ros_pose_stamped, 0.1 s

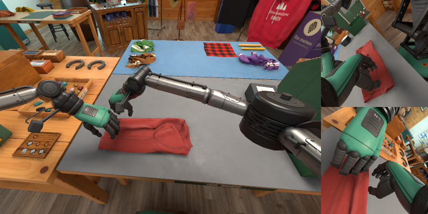R 488 201 79, 9 -3 -100, 25 97 -1, 36, tips 14 22 124, 21 72 126, 4 72 125, -13 73 122, -28 74 110. L 379 241 74, 1 -3 -100, 0 100 -3, 36, tips 15 -21 124, 21 -72 125, 4 -73 125, -13 -73 122, -28 -75 109. Base. Head 6 40. Camera 134 8 505, 68 7 -73, 10 -100 -1
right_pose: {position: {x: 0.4878, y: 0.2006, z: 0.0793}, orientation: {x: 0.128, y: 0.991, z: -0.011, w: 0.045}}
right_gripper: {position: 0.0357}
right_thumb: {thumb_x: 0.0144, thumb_y: 0.0216, thumb_z: 0.1241}
right_index: {index_x: 0.0211, index_y: 0.0721, index_z: 0.1255}
right_middle: {middle_x: 0.0037, middle_y: 0.0725, middle_z: 0.1249}
right_ring: {ring_x: -0.0127, ring_y: 0.0732, ring_z: 0.1219}
right_little: {little_x: -0.0277, little_y: 0.0743, little_z: 0.1097}
left_pose: {position: {x: 0.3787, y: 0.2406, z: 0.0740}, orientation: {x: 0.000, y: 1.000, z: -0.015, w: 0.003}}
left_gripper: {position: 0.0360}
left_thumb: {thumb_x: 0.0148, thumb_y: -0.0214, thumb_z: 0.1242}
left_index: {index_x: 0.0211, index_y: -0.0721, index_z: 0.1252}
left_middle: {middle_x: 0.0041, middle_y: -0.0726, middle_z: 0.1251}
left_ring: {ring_x: -0.0125, ring_y: -0.0728, ring_z: 0.1218}
left_little: {little_x: -0.0279, little_y: -0.0749, little_z: 0.1090}
base: {forward: 0.0000, left: 0.0000, turn_left: 0.000}
head: {pan: 0.097, tilt: 0.701}

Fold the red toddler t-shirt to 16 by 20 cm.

right_pose: {position: {x: 0.4839, y: 0.2315, z: 0.0667}, orientation: {x: 0.089, y: 0.995, z: -0.010, w: 0.049}}
right_gripper: {position: 0.0355}
right_thumb: {thumb_x: 0.0146, thumb_y: 0.0214, thumb_z: 0.1242}
right_ring: {ring_x: -0.0127, ring_y: 0.0733, ring_z: 0.1219}
right_little: {little_x: -0.0277, little_y: 0.0745, little_z: 0.1097}
left_pose: {position: {x: 0.3736, y: 0.2522, z: 0.0646}, orientation: {x: 0.000, y: 1.000, z: -0.015, w: 0.002}}
left_gripper: {position: 0.0362}
left_thumb: {thumb_x: 0.0155, thumb_y: -0.0208, thumb_z: 0.1239}
left_index: {index_x: 0.0210, index_y: -0.0724, index_z: 0.1251}
left_middle: {middle_x: 0.0041, middle_y: -0.0728, middle_z: 0.1253}
left_ring: {ring_x: -0.0125, ring_y: -0.0723, ring_z: 0.1218}
left_little: {little_x: -0.0278, little_y: -0.0751, little_z: 0.1090}
base: {forward: 0.0000, left: 0.0001, turn_left: 0.000}
